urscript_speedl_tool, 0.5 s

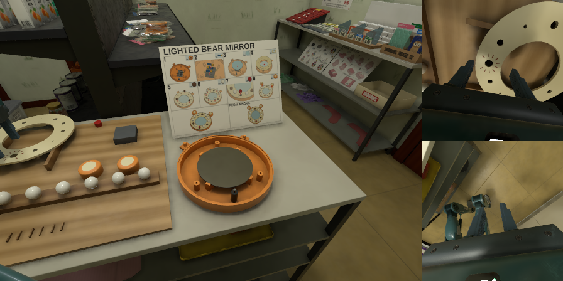R 386 290 95, 0 100 0, 93 0 -36, 30. L -575 371 440, 0 100 0, -21 0 98, 74. Base. Head 17 39. Camera 447, 0 63 78, 100 0 0

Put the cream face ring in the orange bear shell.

speedl(in_tool([0.000, 0.000, 0.000, 0.00, 0.00, 0.00]), a=5) # right
rq_move(185) # right
speedl(in_tool([-0.006, -0.017, 0.050, 0.00, 0.00, -0.02]), a=5) # left
rq_move(84) # left
set_base([0.000, 0.000, 0.000])
set_head([0.00, 0.00])
